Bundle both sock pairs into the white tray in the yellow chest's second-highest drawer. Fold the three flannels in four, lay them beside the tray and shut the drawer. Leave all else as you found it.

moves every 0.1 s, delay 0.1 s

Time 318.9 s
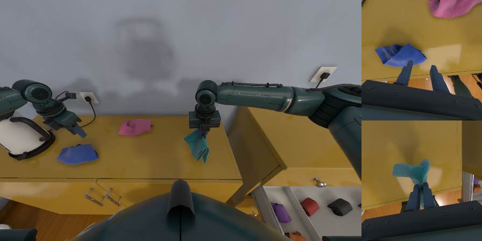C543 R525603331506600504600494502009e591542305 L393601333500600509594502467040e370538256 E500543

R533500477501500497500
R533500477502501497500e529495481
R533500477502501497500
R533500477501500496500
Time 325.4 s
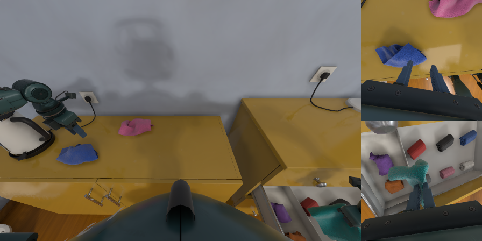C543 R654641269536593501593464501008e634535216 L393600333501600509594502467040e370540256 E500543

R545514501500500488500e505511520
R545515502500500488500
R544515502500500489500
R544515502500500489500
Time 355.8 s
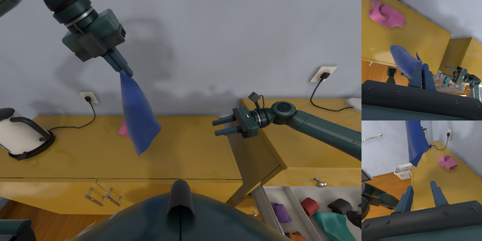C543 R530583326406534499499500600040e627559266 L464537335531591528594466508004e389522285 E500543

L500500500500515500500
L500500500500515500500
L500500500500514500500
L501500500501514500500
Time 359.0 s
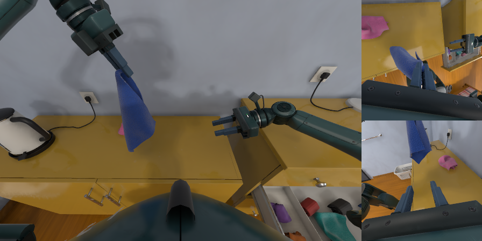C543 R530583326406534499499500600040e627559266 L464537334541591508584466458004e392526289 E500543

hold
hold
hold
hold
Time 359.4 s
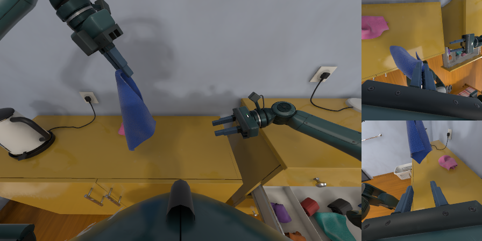C543 R530583326406534499499500600040e627559266 L464537334541591508584466458004e392526289 E500543

hold
hold
hold
hold
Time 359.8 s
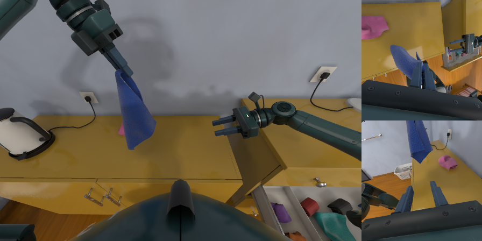C543 R530583326406534499499500600040e627559266 L464537334541591508584466458004e392526289 E500543

hold
hold
hold
hold
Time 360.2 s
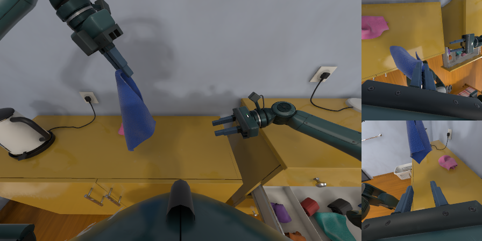C543 R530583326406534499499500600040e627559266 L464537334541591508584466458004e392526289 E500543

hold
hold
hold
R497500500 L500500499503506501500
R495499501 L500500499505512502500
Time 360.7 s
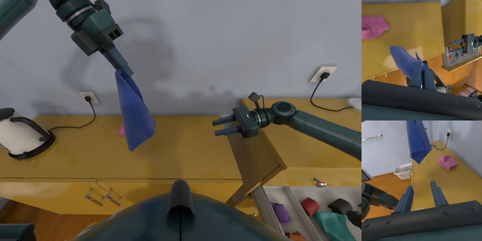C543 R530583326406534499499500600040e627559266 L464537334541591508584466457004e392526289 E500543

R494498501 L501500498506514502500e501496500
R494498500500500501500 L501500498506513502500
R493499500 L501500498506513502500
R493499500 L501500499506514502500
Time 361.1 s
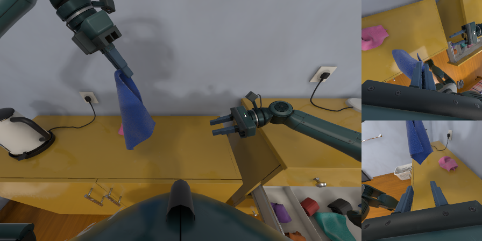C543 R527582326406534499499500600040e626560268 L464537334539592508573474437004e392525289 E500543

R494499501 L501500499506514502500
R494499500 L500500499506513502500
R493498500 L500500498507513502500
R493498500500500501500e498499504 L501500498507514502500
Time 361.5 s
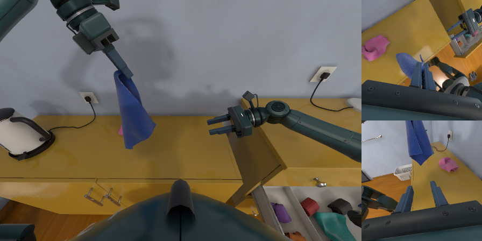C543 R525582327406534499499500600040e625560269 L465537333538592508562481423004e392526289 E500543

R494499501e498499504 L501500499506514502500
R494499501e498499504 L501500499506513503500
R494499501 L501500499506513503500
R494498500 L501500498506513502500
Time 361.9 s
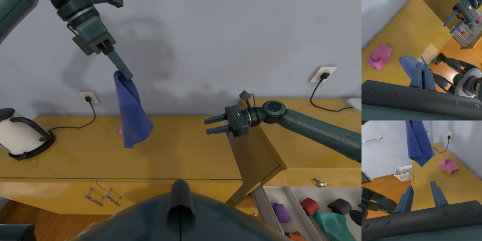C543 R522582327406533499499500600040e624560271 L465537333537593509546491411004e392526290 E500543

R494499500 L501500498506513502500
R493499500500500501500 L500500499506513502500
R493499501 L501500499506514502500
R494499501 L501500498506514502500
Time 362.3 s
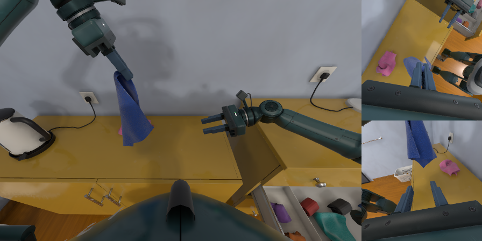C543 R519581327405532499499500600040e623561272 L465537332536593510528500404004e393527290 E500543

R495499501 L501500498506513502500
R494498500 L501499499506513502500
R493498500 L501499499506514502500
R493499500500500501500 L501500499506514502500
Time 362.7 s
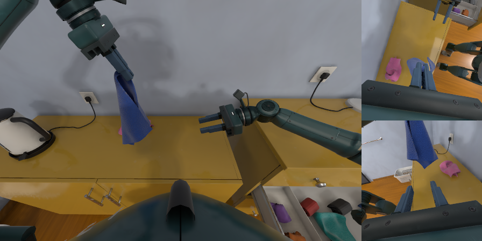C543 R516580327405532499499500600040e622561274 L466537331535593511505510401004e393528291 E500543

R494499501 L501501499506513502500
R494498501 L501500498506513502500
R494498501 L501500498507514502500
R494499500 L501500499506513502500
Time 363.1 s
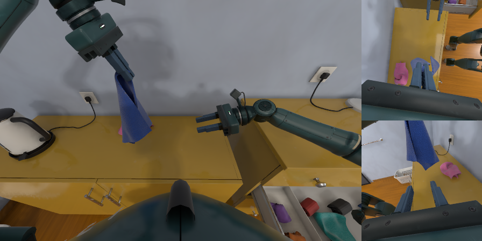C543 R514580327405531499499500600040e621562275 L466537331535593513488518402004e393528291 E500543

L501500500504508501500
R499499500
hold
R500500500
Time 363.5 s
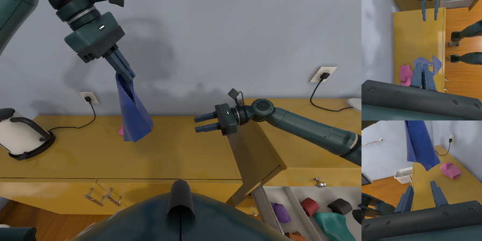C543 R513579327405531499499500600040e620562276 L467537331535593514478522405004e393529291 E500543

hold
hold
hold
hold
hold
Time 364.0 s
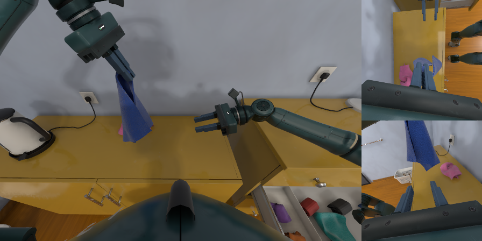C543 R513580327405531499499500600040e620562276 L467537331535593514479522405004e393529291 E500543

hold
hold
hold
hold
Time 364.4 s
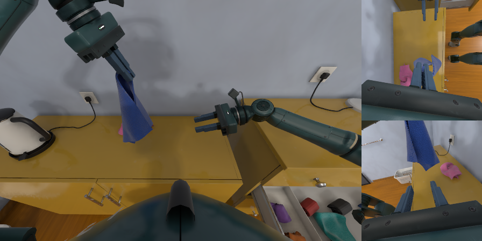C543 R513580327405531499499500600040e620562276 L466537331535593514479522405004e393529291 E500543

hold
hold
hold
hold
hold
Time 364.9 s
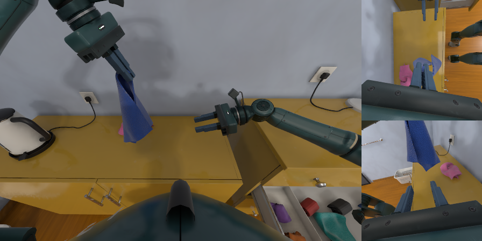C543 R513580327405531499499500600040e620562276 L466537331535593514479522405004e393529291 E500543

hold
hold
hold
hold
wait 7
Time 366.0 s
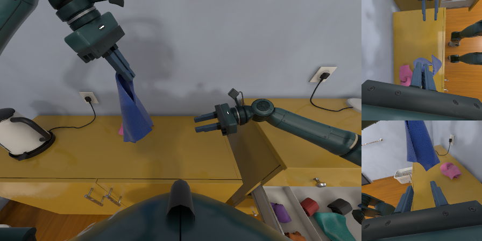C543 R513580327405531499499500600040e620562276 L467537331535593514479522405004e393529291 E500543

hold
hold
R494500500500497500497 L500500501500505500500
R488499501500494500496 L500501502500510500500
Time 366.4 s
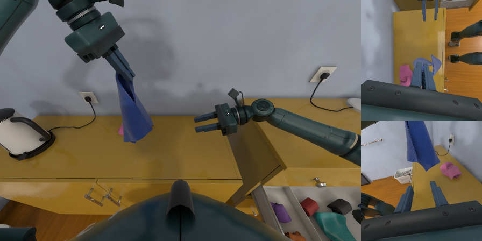C543 R512580327405531498498500600037e619563277 L466537331536593513476522405004e394529291 E500543

R485499501500493500500 L500502504500512500500e503499502
R485499501500493499500e488500516 L500502504500512500500
R486499501500493499500 L500501503500512500500
R486499501500494499496 L500501503501512500500
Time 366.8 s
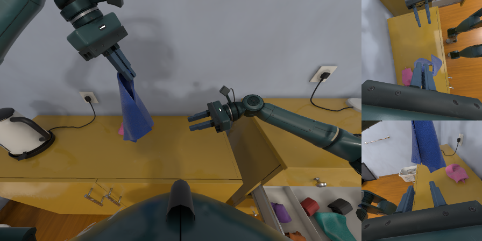C543 R506579328406532489489500599036e615563282 L467537332537593507462522410004e394529292 E500543

R486500501500494500500 L500502503500512500500
R486499501500493500500 L500502503500512501500
R486499501500493499500 L500502503500512501500e505496503
R485499501500494499496 L500501504500512500500e502493500
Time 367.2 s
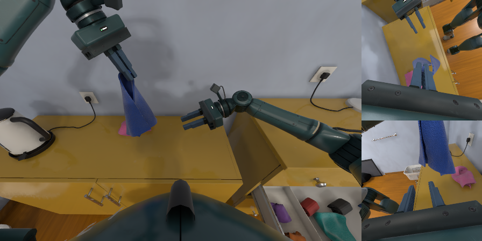C543 R501579328408532480479500598032e609564289 L467538333537593500447522418004e397530294 E500543

R485499500501494499500 L500501503501512500500e503494501
R486499500500493500500 L500501503501512500500
R487499501500493500500 L500502503500512500500e505496503
R487499502500494499500 L499502503500511500500
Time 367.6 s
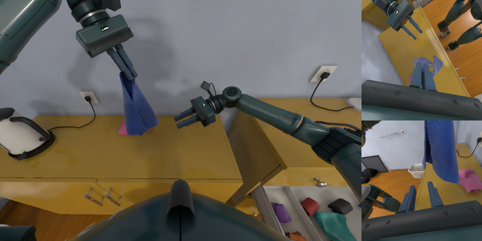C543 R494578328410533471469500595028e602564294 L467538335537593494433522429004e398527295 E500543

R492500500 L499501502500507500500e501495500
R497500500500499500497
hold
R500500500
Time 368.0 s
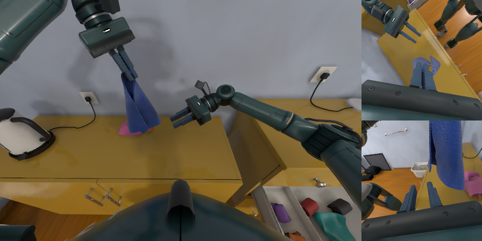C543 R492578329412534467465500594025e597565297 L466540336536593491428522434004e399526295 E500543

hold
hold
hold
hold
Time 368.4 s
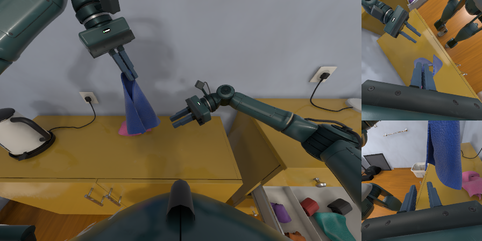C543 R492578328412534467465500594025e597565297 L466540336536593491428522434004e399526295 E500543

hold
hold
hold
hold
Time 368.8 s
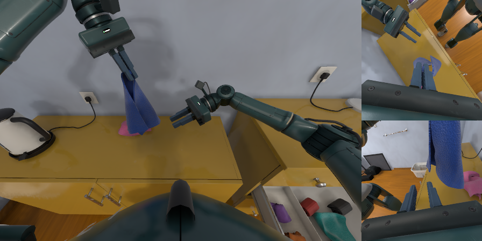C543 R492578328412534467465500594025e597565297 L466540336536593491428522434004e399526295 E500543

hold
hold
hold
hold
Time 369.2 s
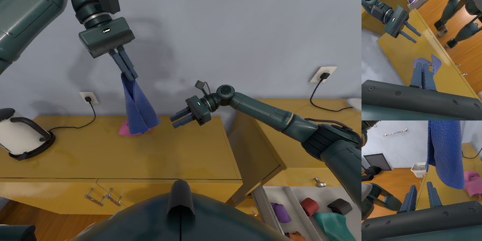C543 R492578328412534467465500594025e597565297 L466540336536593491428522434004e399526295 E500543

hold
hold
hold
hold
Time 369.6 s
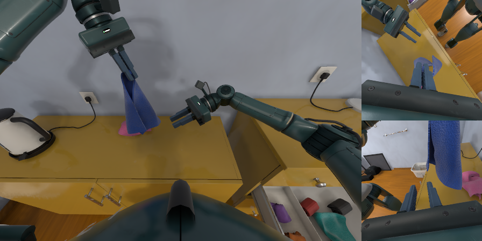C543 R492578328412534467465500594025e597565297 L466540336536593491428522434004e399526295 E500543

hold
hold
hold
hold
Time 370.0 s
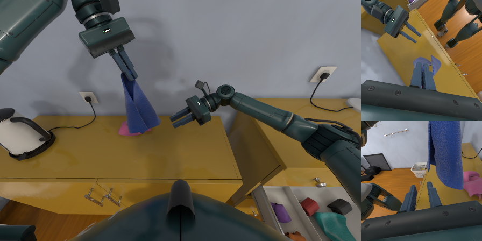C543 R492578328412534467465500594025e597565297 L466540336536593491428522434004e399526295 E500543

hold
hold
hold
hold
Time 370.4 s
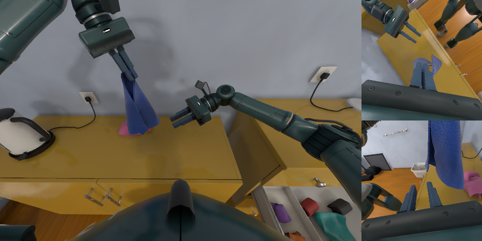C543 R492578328412534467465500594025e597565297 L466540336536593491428522434004e399526295 E500543

hold
hold
hold
hold
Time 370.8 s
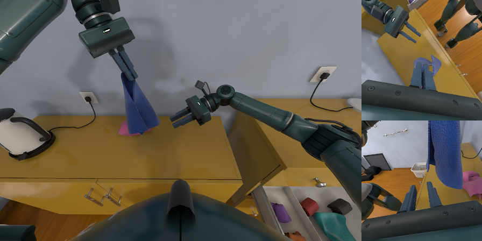C543 R492578328412534467465500594025e597565297 L466540336536593491428522434004e399526295 E500543

hold
hold
hold
hold
hold
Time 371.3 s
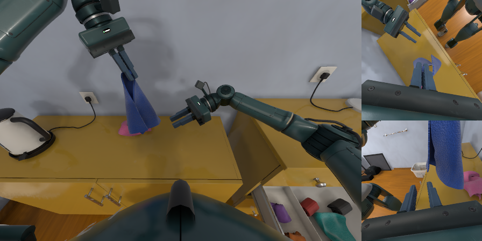C543 R492578328412534467465500594025e597565297 L466540336536593491428522434004e399526295 E500543

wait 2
R490501500500500501500
R481501500499500503500
R476502500499500503500
R477502500499500503500e484504507
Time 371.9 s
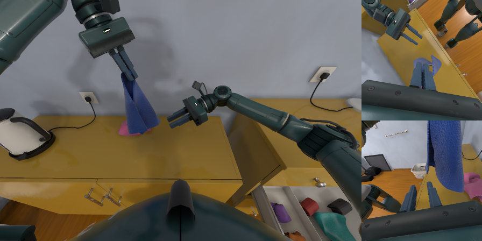C543 R488579328411532467465500594025e594566298 L466540336536593491428522434004e399526295 E500543

R477502500499500503500e484504507
R479501500499500504500e485505505
R481502498
R484503497
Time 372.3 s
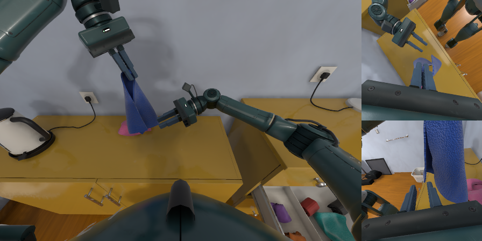C543 R478579328410527466465500594025e587568301 L466539336536593491428522434004e399526295 E500543

R486504495
R487504495
R486504495
R486504495
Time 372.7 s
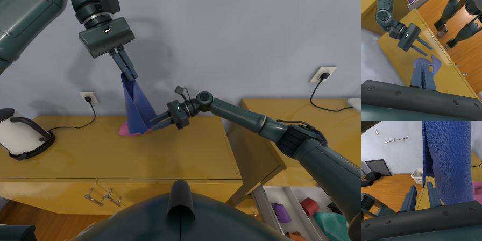C543 R472581326410526466465499594025e583570302 L466540336536593491428522434004e399526295 E500543

R487504496
R488503496
R493502498
R497501499
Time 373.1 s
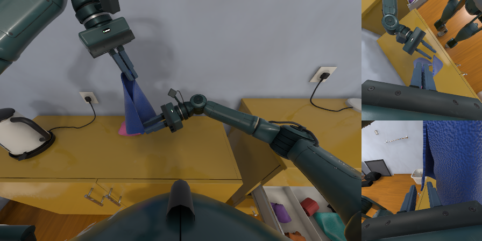C543 R466582324410526466465500594025e579571303 L466540336536593491428522434004e399526295 E500543

hold
hold
hold
hold
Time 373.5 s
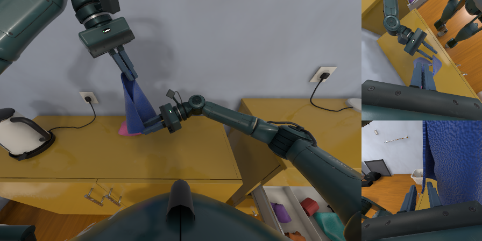C543 R465583324410526466465500594025e579571303 L466539336536593491428522434004e399526295 E500543

hold
hold
R500500500500500500492
R499500500500500500484
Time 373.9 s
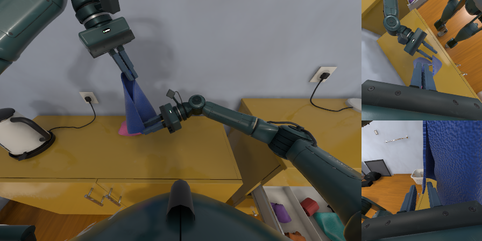C543 R465583324410526466465500594025e579571303 L466539336536593491428522434004e399526295 E500543

hold
R498501499500500500493
hold
R498501499500500500495
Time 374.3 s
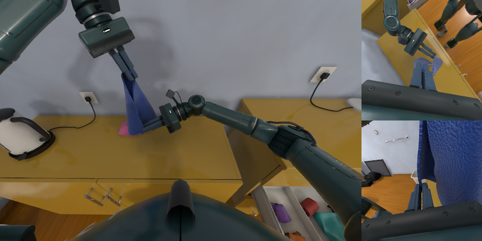C543 R465583324410526466465499594005e578571303 L466539336536593491428522434004e399526295 E500543

R499500500
hold
hold
hold
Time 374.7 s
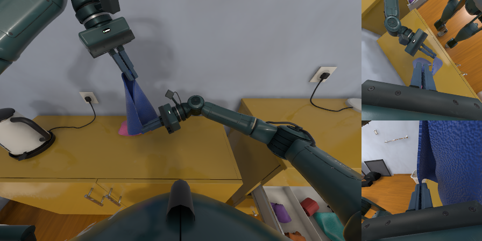C543 R464583324410526466465499594003e578571303 L466539336536593491428522434004e399526295 E500543

hold
hold
hold
hold
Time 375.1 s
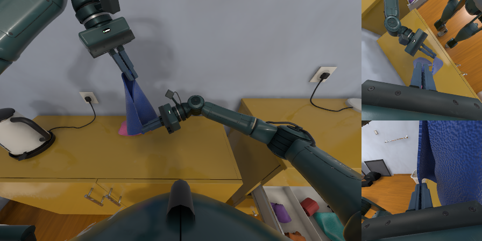C543 R464583324410526466465499594003e578571303 L466539336536593491428522434004e399526295 E500543

hold
hold
hold
hold
